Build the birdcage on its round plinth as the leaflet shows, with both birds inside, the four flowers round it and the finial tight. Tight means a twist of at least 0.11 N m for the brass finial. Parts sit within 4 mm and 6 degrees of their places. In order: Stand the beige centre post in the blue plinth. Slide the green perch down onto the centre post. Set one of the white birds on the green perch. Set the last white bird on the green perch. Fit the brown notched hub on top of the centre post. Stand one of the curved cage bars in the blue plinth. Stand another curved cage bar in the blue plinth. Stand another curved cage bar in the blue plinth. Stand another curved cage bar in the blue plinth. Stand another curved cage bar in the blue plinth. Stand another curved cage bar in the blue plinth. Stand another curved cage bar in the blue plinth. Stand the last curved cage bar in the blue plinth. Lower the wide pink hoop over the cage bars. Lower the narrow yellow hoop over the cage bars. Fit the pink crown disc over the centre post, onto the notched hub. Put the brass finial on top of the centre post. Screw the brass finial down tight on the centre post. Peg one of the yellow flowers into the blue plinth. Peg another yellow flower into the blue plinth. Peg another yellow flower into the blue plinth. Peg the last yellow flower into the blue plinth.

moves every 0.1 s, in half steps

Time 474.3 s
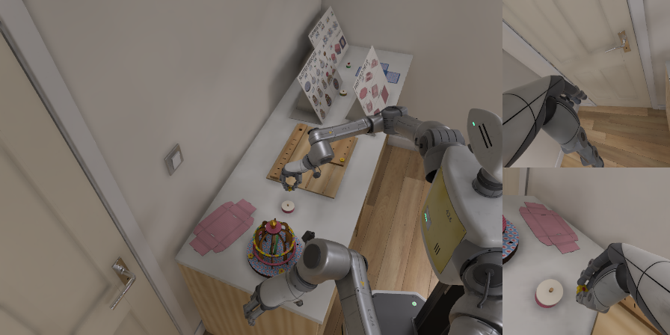C546 R516804507490599492403493525009t516536634i526561635m506561635r489546560e627747543 L498722345500600500597500523104t509510633i525388635m506387635r489387631e554693269

R430496427498494502500t501525491e417546465
R432498425498494502500t501525491e417542461
R434500423496494502500t501525491e420540456
R437504421496494502500t501525490e424538452
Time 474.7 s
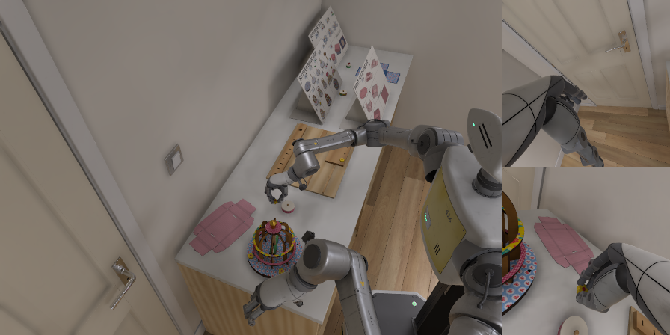C546 R500805490490599489402493521009t516536634i526561635m506561635r489546560e609756535 L498722345500600500597500523104t509510633i525388635m506387635r489387631e554693269

R447510422498494502500t501525490e432534451
R458516425498494502500t501525490e444532452
R473520434498496500500t501525491e458530457
R487522445498498500500t501525491
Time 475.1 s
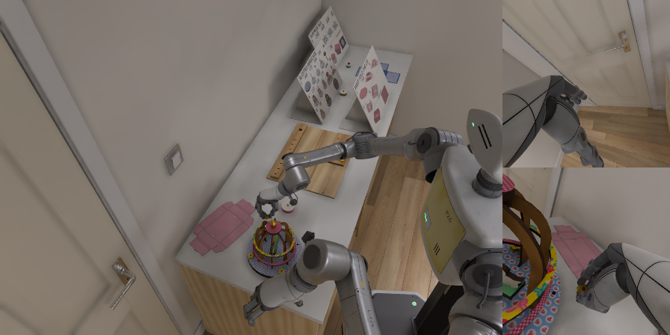C546 R492809476491599488402493517009t516536634i526561635m506561635r489546560e597763525 L498722345500600500597500523104t509510633i525388635m506387635r489387631e554693269

R499522458t501525490
R504518472t501525490
R507512483t501525490
Rt501525490
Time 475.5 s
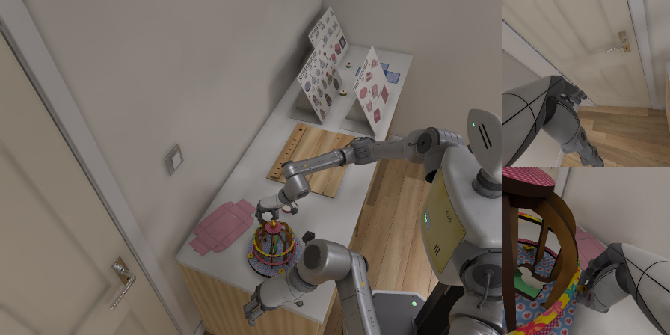C546 R492813470491599487402493517009t516536634i526561635m506561635r489546560e595767521 L498722345500600500597500523104t509510633i525388635m506387635r489387631e554693269

Rt500524490i497486494
Rt500524490
Rt500524490
Rt500525491i497487495m500490495
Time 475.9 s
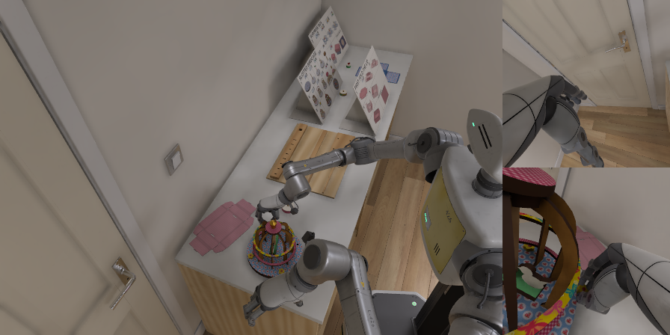C546 R492813469490599487402493517009t516536634i526561635m506561635r489546560e595767521 L498722345500600500597500523104t509510633i525388635m506387635r489387631e554693269

Rt500525491
R502500502t500525491
R502500504t500525491
Rt500525491
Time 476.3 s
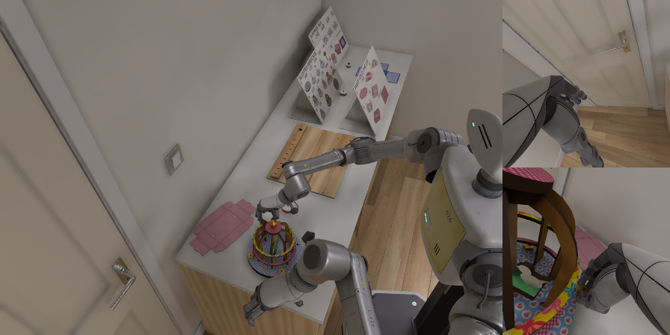C546 R492813470490599487402493517009t516536634i525561635m507561635r489546560e595767521 L498722345500600500597500523104t509510633i525388635m506387635r489387631e554693269

R502498500t500525491
Rt500525490
Rt500525490
Rt500525490
Rt500525491
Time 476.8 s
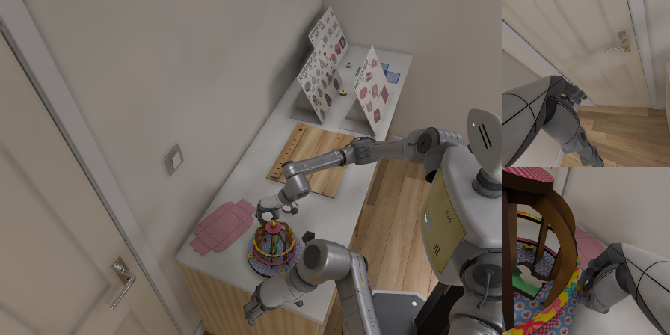C546 R492813470490599487402493517009t516536634i525561635m507561635r489546560e595767521 L498722345500600500597500523104t509510633i525388635m506387635r489387631e554693269

Rt500524490
Rt500524490
Rt500525490
R503498494t500524491
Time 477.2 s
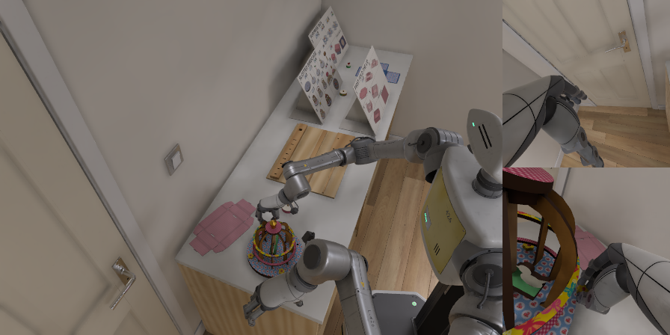C546 R492813470490599487402493517009t516536634i525561635m507561635r489546560e595767521 L498722345500600500597500523104t509510633i525388635m506387635r489387631e554693269

R507498485500500502500t500524491
R508498481t500524491
R509500483t500524491
R507500489500502500500t499524491
